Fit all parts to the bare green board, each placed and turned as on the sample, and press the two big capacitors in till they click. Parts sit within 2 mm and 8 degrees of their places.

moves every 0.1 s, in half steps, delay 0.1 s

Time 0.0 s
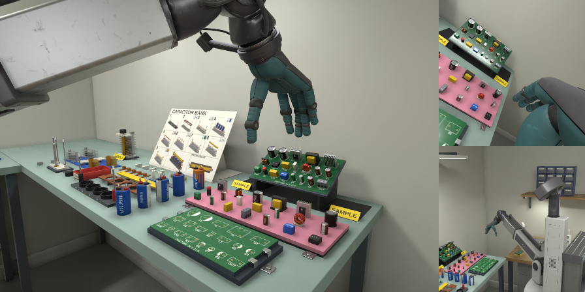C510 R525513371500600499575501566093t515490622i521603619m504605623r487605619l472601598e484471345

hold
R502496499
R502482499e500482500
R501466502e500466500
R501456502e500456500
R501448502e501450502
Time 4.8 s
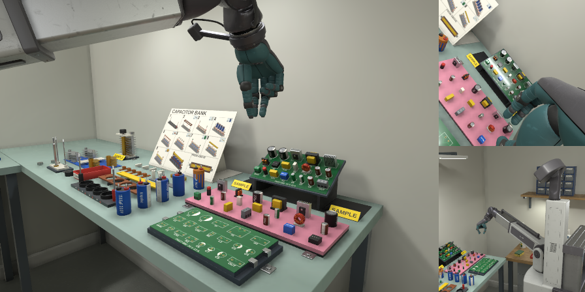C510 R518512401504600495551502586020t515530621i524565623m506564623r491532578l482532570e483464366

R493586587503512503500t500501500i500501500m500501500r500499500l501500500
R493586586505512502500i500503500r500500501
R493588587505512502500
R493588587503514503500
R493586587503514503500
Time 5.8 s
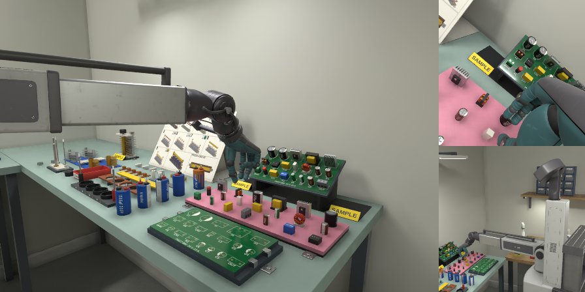C510 R514559440499600499567501575022t515529622i524566623m506566623r491531578l482532570e479505402

R501524502
hold
hold
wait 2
R502498499
hold
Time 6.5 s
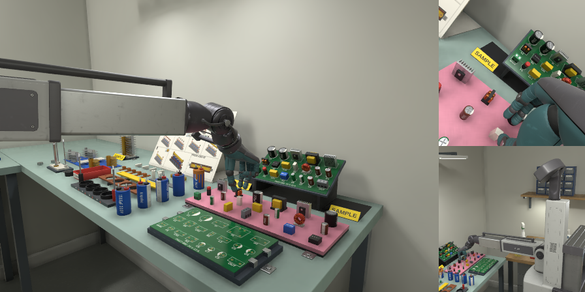C510 R514560440500600500567500574022t515529622i524566623m506566623r491531578l482532570e479507403

hold
R502500499
hold
R502500499
R502510499
R504530499
R504540499
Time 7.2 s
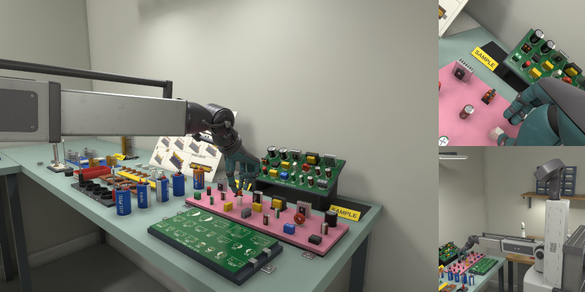C510 R515563440500600500567500574022t515529622i524566623m506566623r491531578l482532570e479510402

R504536499
R502522499
R500510500
hold
Rt500502500i500501500m500498500
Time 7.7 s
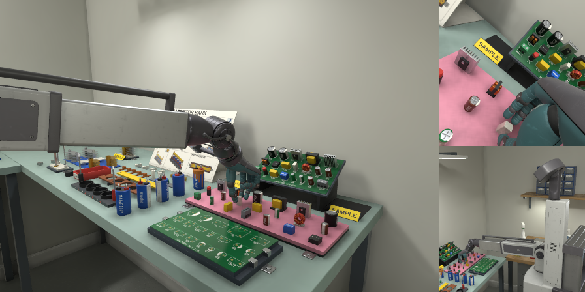C510 R515568440500600500567500574022t515529622i524566623m506566623r491531578l482532570e480514402

Rt500505500i500497500m500495500
Ri500494500m500495500
Rt500504500i500492499m500495500
Rt500504500i500496500m500495500
Ri500498500
hold
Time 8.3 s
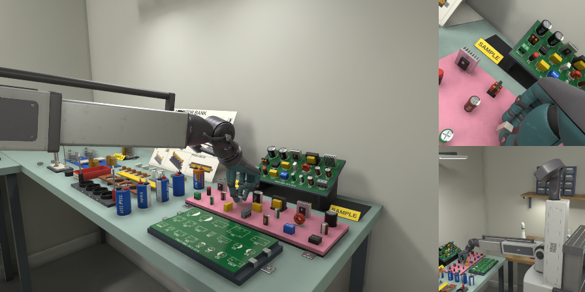C510 R515568440500600500567500574008t515536622i524560622m506559623r491531578l482532570e480514402

Rt499500500i500502501
Rt500505498i500499500m500497498r500500498l501500500
Rt501509496i499497499m499495497r500499496l501499497
Rt501506498i499498500m500496499l502499496
R502502499i499498500m500496499r500499496l502499496
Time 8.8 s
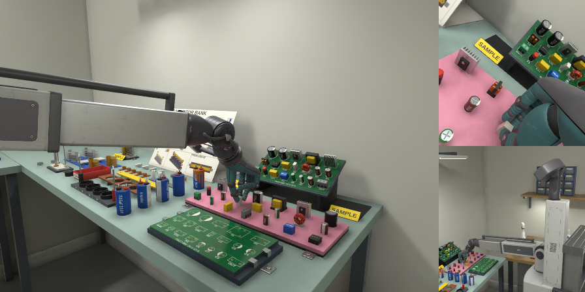C510 R515568440500600500567500574006t516537621i523560622m506558623r491531576l482531568e480514402

R502504499t500506498i500497499r500499496l502500496
Rt500507498i500496499m499495498r500499496l501499496
Rt500508497r500499496l501499496
Rt500509497i499496499m500495498r500499496l501500496
Rt500510496i499495499m500494498r500499496
R500500500r500499496
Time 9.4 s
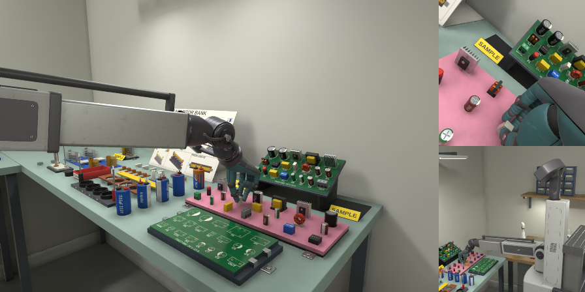C510 R515569440500600500567500574006t516537621i523559622m506557623r492529570l484530560e480515402

R500488500r500499496l500500498
R501474497500498500500r500500496
R497460486500486500500
R490454472500472500500
R482470451500454500500r500500497l500501500
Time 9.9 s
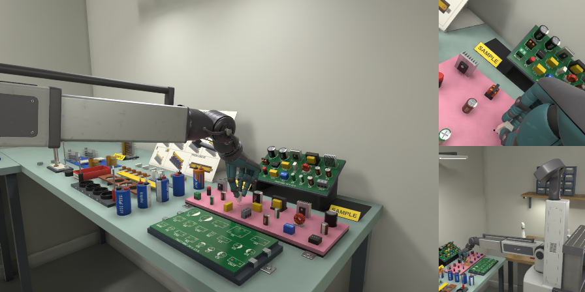C510 R514562438500600500561500579005t516537621i523559622m506557623r492528566l483530557e480508398

R477492436500440500500
R476500432501434502500
R476500432501432502500
R474500433500432500500
R474500433498432501500
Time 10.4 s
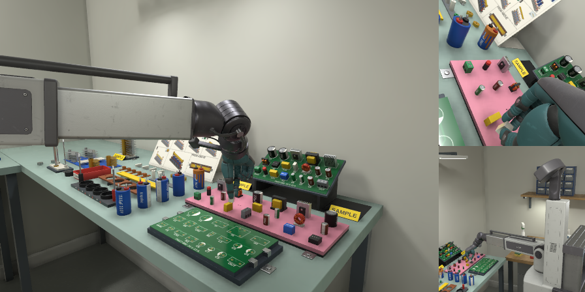C510 R506559419501600500501500600005t516537621i523559622m506557623r492528564l483531557e488507380

R476502432499432503500
R476502432499432503500
R476502432498432501500
R476500434498434501500
R480500444499444503500
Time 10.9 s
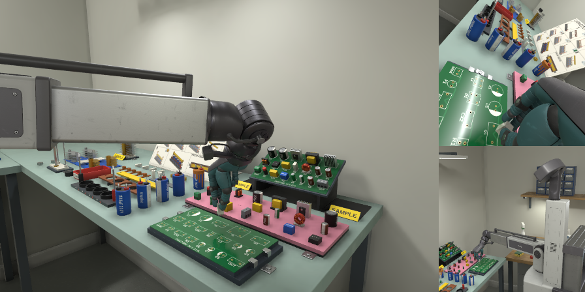C510 R500559402501600501446500584005t516537621i523559622m506557623r492528564l483531557e495507371

R484500457497458503500
R491502476496476501500
hold
hold
hold
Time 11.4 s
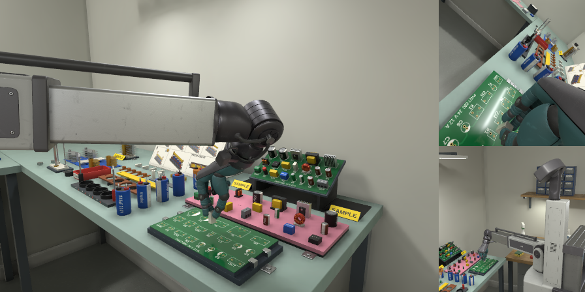C510 R497559395500600500426500567005t516537621i523559622m506557623r492528564l483531557e497507370

Rt499510497m500494497
hold
R501502502
hold
hold
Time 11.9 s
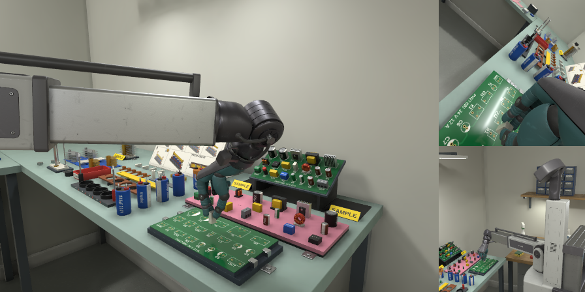C510 R497560395500600500426500567006t515537622i523558622m507557623r492528564l483531557e497507370

hold
R500516500502490499500
R498530501501480497500
R498528501
R500518500500496500500
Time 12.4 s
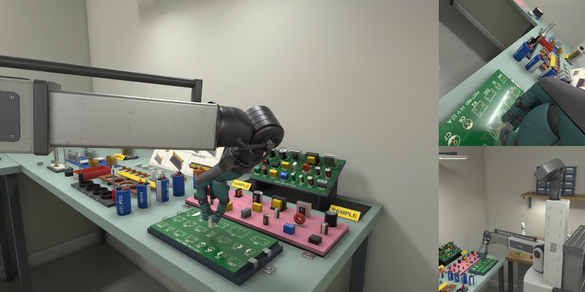C510 R496564395501600500420501560006t515537622i523558622m507557623r492528564l483531557e498511372

R502510499
Rt500511496i500498500m499493497
hold
hold
R500502500t500505498m500497498r500500499
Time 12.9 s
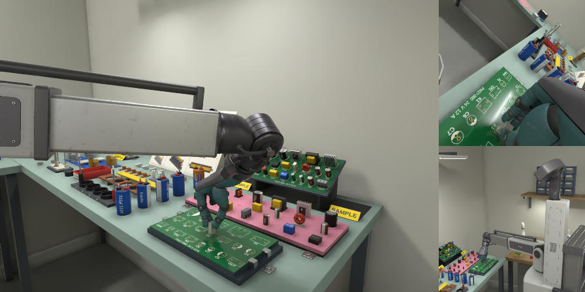C510 R496566395501600500420500560006t515537622i524559622m506557623r492528564l483531557e498512372

R500504500t500499500i500499500m501500500r500500499
Ri500501500r499500500
Rm500501500r499500500
Rt500499500r500500499
Ri500502501m499501500r501500500
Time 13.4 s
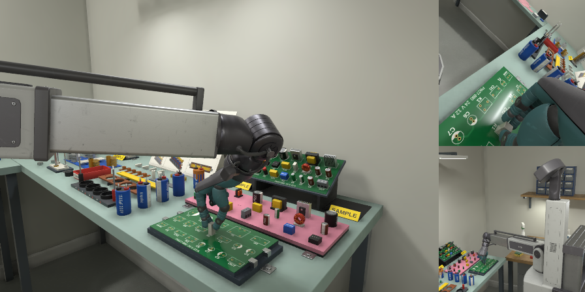C510 R496566395501600500420500560009t515535622i524559622m507559623r492528565l483531557e498512372

Rt500495500i500505501m500505500
Rm500506500r500501505l500501504
Rt500497500r499501506l500500506
Rl500500509
R504494501500502500500r499502508l500500505
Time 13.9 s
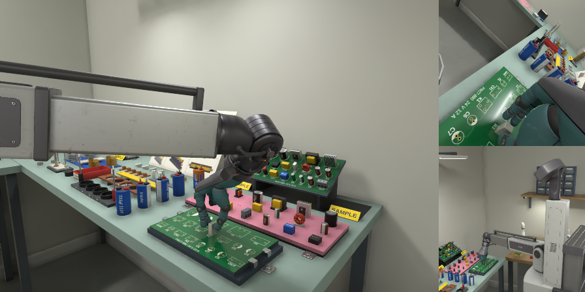C510 R496566395501600500420500560019t515531622i524564623m507565623r492529571l482531563e498512372

R512472504500510500500t500497500i500503500m499502500
R526454508500522500500r500501503l500501502
R550466514500544500500i500502500r500501502l500501505
R573488519500564500500l500501505
R582498521501572502500l500501502
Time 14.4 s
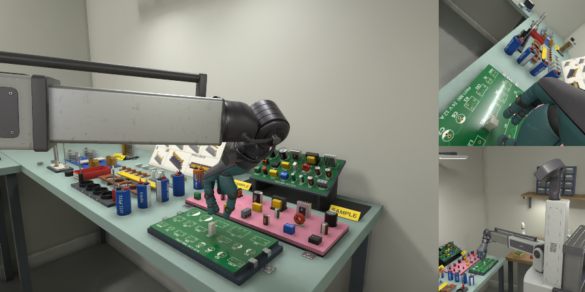C510 R507559398501600500443501582024t515528622i524567623m506567623r491532578l482532569e502506369

R583502523500574500500l500500502
R583502523500574500500
R582502521500574500500
R582502521501572497500
R581500524501572497500
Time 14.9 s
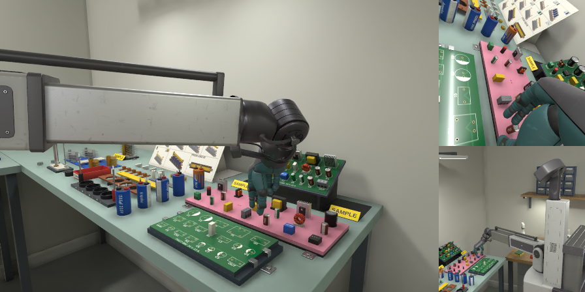C510 R527559403498600499503501600024t515528622i524567623m506567623r491532578l482532570e508507368

R581500524499574498500
R578502523499572498500
R569502520501562497500
R552500515501546497500
R527500509501524497500
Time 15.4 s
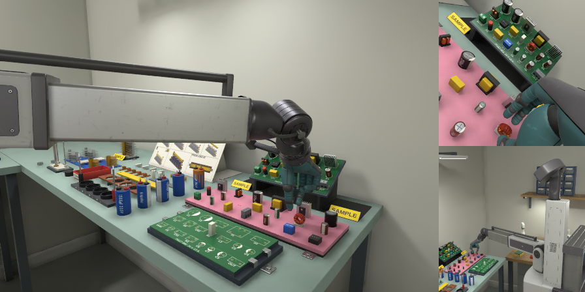C510 R549559409498600500564501577024t515528622i524567623m506567623r491532578l482532570e512507376

R508500504499508498500
hold
hold
R499522498499500498500
R499540496
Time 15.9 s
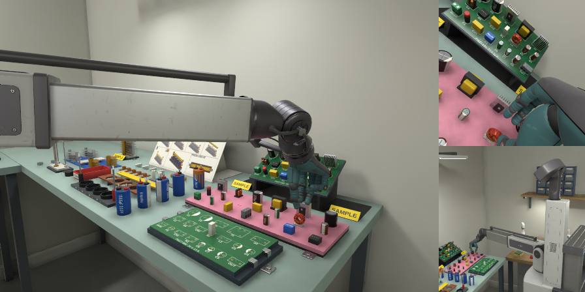C510 R550560410499600500567501574024t515528622i524567623m506567623r491532578l482532570e511508377

R499538498
R500530500
R500518500
hold
hold
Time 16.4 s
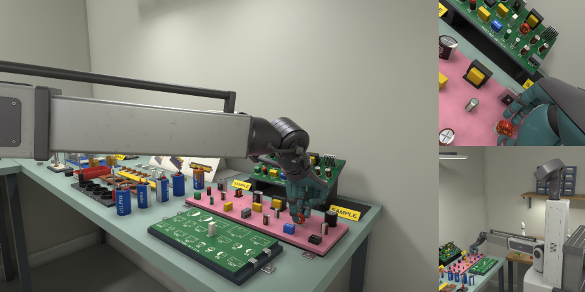C510 R549568409499600499567501574024t515528622i524567623m506567623r491532578l482532570e511514377

Rt500502500i500496500m500497500
Rt500505500i500493499m500494500
hold
Rt500505500i500495499m500495500
Rt500504500i500498500
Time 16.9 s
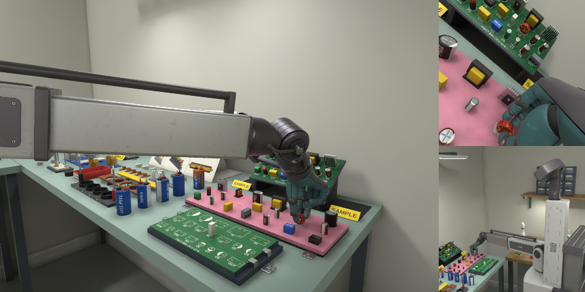C510 R549568409500600499567501574012t515533622i524560622m506561623r491532578l482532570e511514377

Rt500504500
Rt500501499i500503500m500498499
Rt501504498i499500500m500496498r500499498l500500499
Rt501509496i499498499m500493497r500499496l501499497
Rt501511496i499496499l502499496
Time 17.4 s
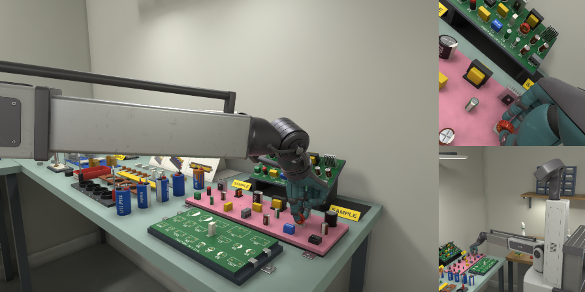C510 R549568409500600499567501574009t515536621i523561622m506558623r491531577l482532569e511514377

Rr500499496l502500496
R500502500i500496499m500494497r500499496l502500496
Rt500509497r500499496l501499496
R500502500r500499496l501499496
Rr500499496l501499496
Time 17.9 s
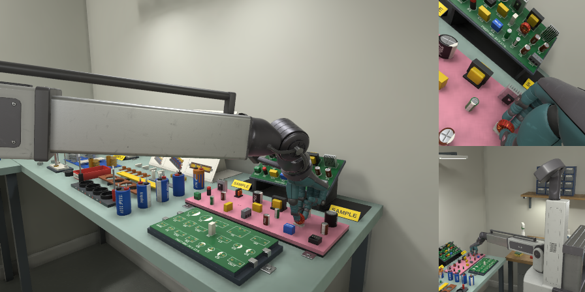C510 R549568409500600499567501574008t515536621i524560622m507558622r492529570l484530560e511514377

Rr500499496
Rr500499496l500500498
R500500500
R500488500r500500496l500501499
R497474499
R480460490
R455456480m499494498r500500497l500501500
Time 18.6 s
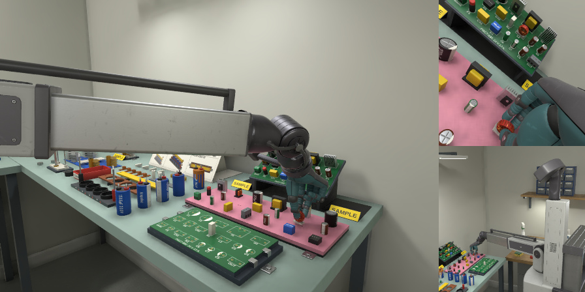C510 R547563408500600499567501574008t515536621i524560622m507558622r492529566l483531557e509510376

R427472469
R409490459
R401500455
R399500456
R399500456
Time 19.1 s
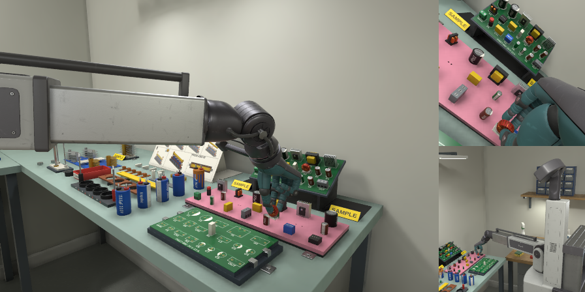C510 R526559398500600500567500574008t515536621i524560622m506558623r492529564l483531557e484506365

R402502457
R419502463
R439502471
R467502484501500502500
hold
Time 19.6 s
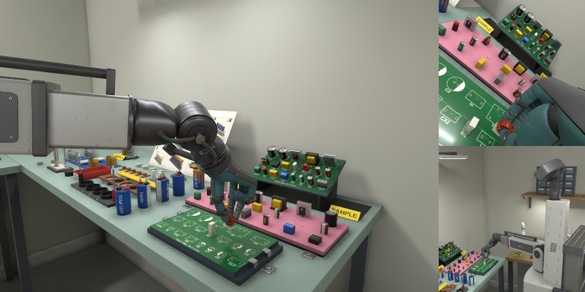C510 R503559388500600500567500574008t515536621i524560622m506558623r492529564l483531557e464506356

hold
hold
R501516502500490500500
R501532502499480498500
R503530501499484498500
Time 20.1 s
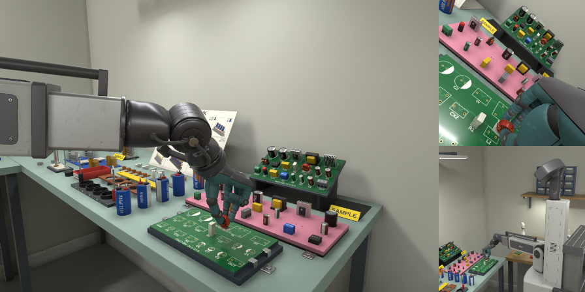C510 R503562389500600500563500578008t515536621i524560622m506558623r492529564l483531557e466509356

R503520501
R501510502
hold
hold
R502500499t499509497
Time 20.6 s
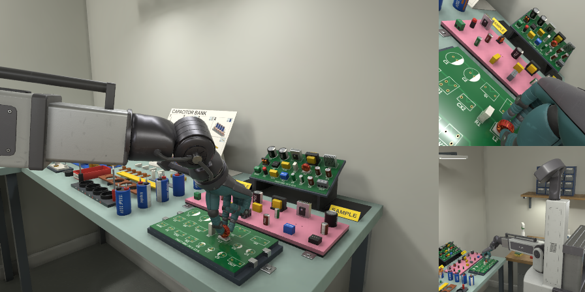C510 R503565389501600500559500581008t515536621i524560622m506558623r492529564l483531557e467511356

Rt499506498i499497500m500495498
R502502499t500502499i500499500m500498499r500500499
R500504500t501500500i500501500m500501500r500500499
R501504502t501500500r499500500
Rt500499500i500501500m500501500r499500500
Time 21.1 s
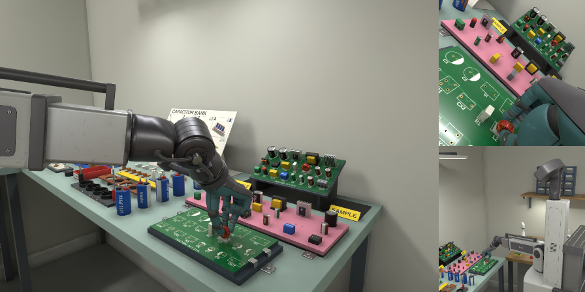C510 R503566389501600500559500581010t515535621i524561623m506559623r492529564l483531557e467512356

Ri500501500m500501500r500500499
Rt500497500i500503500m500503500r501500500
hold
Rt500497500i500503500m500504500r500500503l500500502
R502496499t500498500m500503500l500500508
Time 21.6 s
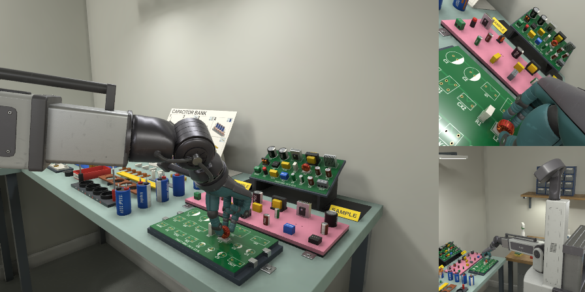C510 R503566389501600500559500581017t515532621i524564623m506563623r493529566l483531557e467512356

R503474501t500498500r499502509l500499508
R506454506500498500500l500501506
R530458525501484502500r499501505l500500502
R555476546501470502500r499501503l500501502
R570490560500462500500r500501503l500501502
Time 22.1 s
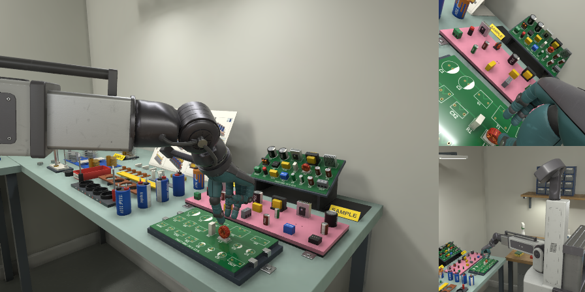C510 R509558394500600500549500587020t515530621i524565623m506565623r491530575l482531565e476505359

R574498563500458500500l500501505
R574500565500458500500
R572500565502460499500r500500501
R572500563502460499500
R568504560500462500500
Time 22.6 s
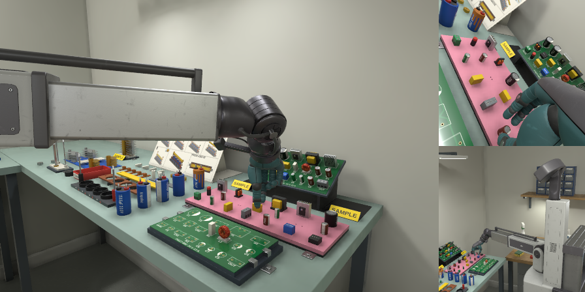C510 R529557412500600500511500599020t515530621i524565623m506565623r492531578l482532570e507505375

R553512547500470500500
R536520530500480500500
R518516515
R504504505500498500500
hold
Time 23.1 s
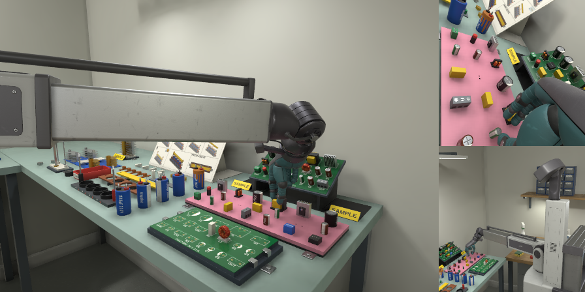C510 R538561419500600499495501600020t515530621i524565623m506565623r492531578l482532570e521508383

hold
R502500499
hold
R502512499
R501530497
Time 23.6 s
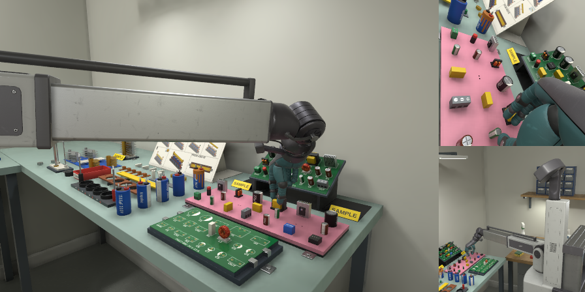C510 R538562419500600499495501600020t515530621i524565623m506565623r492531578l482532570e521509382

R501538497
R502534499
R500524500
R500510500
hold
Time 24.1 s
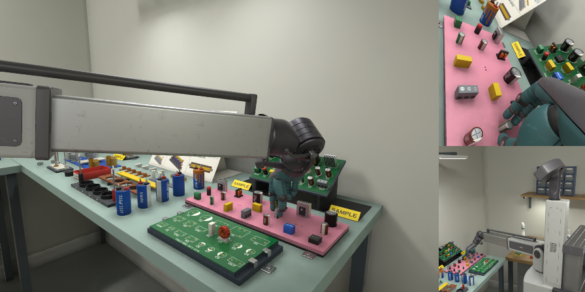C510 R538569419500600499495500600020t515530621i524565623m506565623r492531578l482532570e521515382

Ri500499500m500498499
Rt500504501i500496500m500494500
Rm500495500
Rt500504500i500496499m500495500
Rt500505500i500496499m500497500
Rt500505500
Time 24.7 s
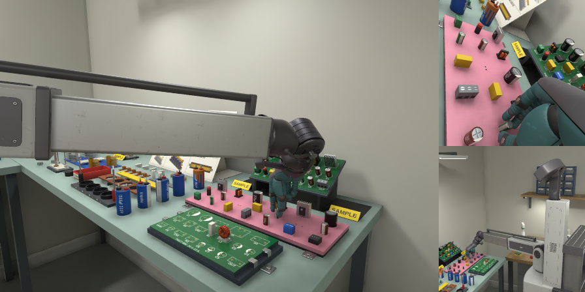C510 R538569419500600499495501600011t515534622i524560622m506559623r492531578l482532570e521515382

Ri500500501m500499500
Rt500500499i500502501
Rt500504498m500497499r500500499
Rt501509497i499499500m500495498r500499496l501500498
Rt500506498i499500500m500497499l501499496
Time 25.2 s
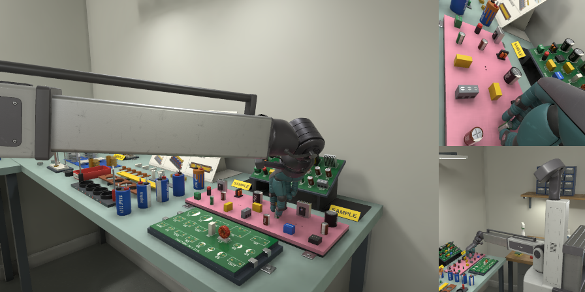C510 R538569419500600499495501600006t516538621i524561623m506557623r492531578l482532570e521515382

R500502500t500504499r500499496
R500504500t500504498i500498499m500497498r500499496l501499496
Rt500505498i500497499m500496498r500499496l501499496
Rt500506497r500499496l501500496
Rt500506498r500499496l501500496
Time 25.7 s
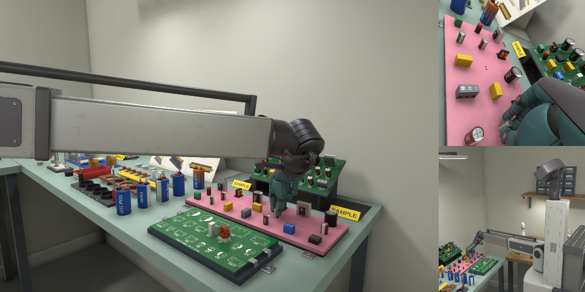C510 R538569419500600499495500600004t516539621i523561622m506556622r492530572l483530563e521516382

Rr500499496l501500497
R500498500r500499496l500500497
R500486500t499506498r500499496
R500470500
R496446495i499497499r500500497l500501499
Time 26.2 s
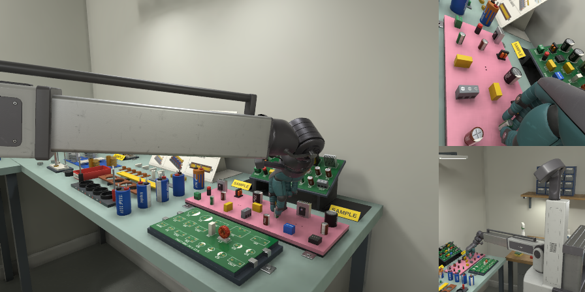C510 R538566419500600499495501600004t516540621i524562622m506556622r492528567l483531558e521513382

R486432486
R460450459
R433476433r500501498l501500500
R420492420t500507498i500496500r500501498
R418498419t500508497i500495499m500496498
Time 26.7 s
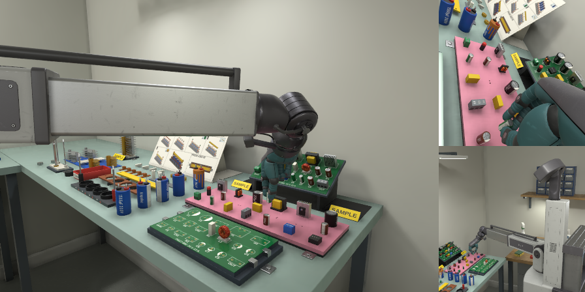C510 R527555408500600500495500600004t516540621i523562622m506556622r492529565l483531557e507503370

R417500417
R417502417t500508497i499494499
R417502417
R421504422
R443520442t500509497m499495499
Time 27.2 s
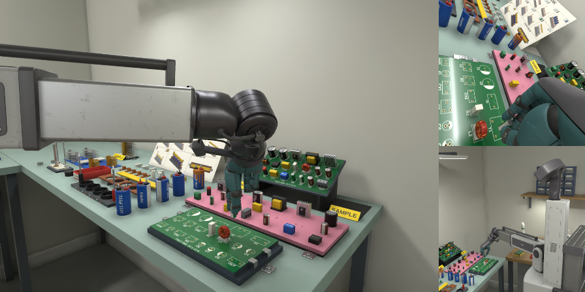C510 R502555383500600500495500600003t516540621i524561623m507556622r492529564l483531556e483503349

R466536463
R486528484t500508497i499496499m500496499
R497510497t500506498i499497499m500498499
hold
Ri499496499l500500501
